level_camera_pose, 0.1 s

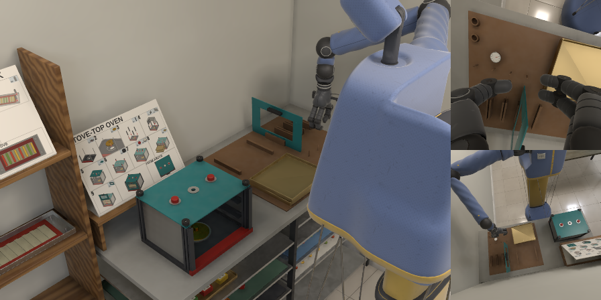R 395 1258 2169, 0 100 -2, -56 -2 -83, 47, tips 0 -36 158, 15 34 161, -15 34 160. Base. Camera 1440, -1 54 84, 100 2 0
R599815792500600498444498417047t500500500i500500500m500500500 B500500500

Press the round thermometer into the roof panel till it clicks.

R610820803501600500443500418047
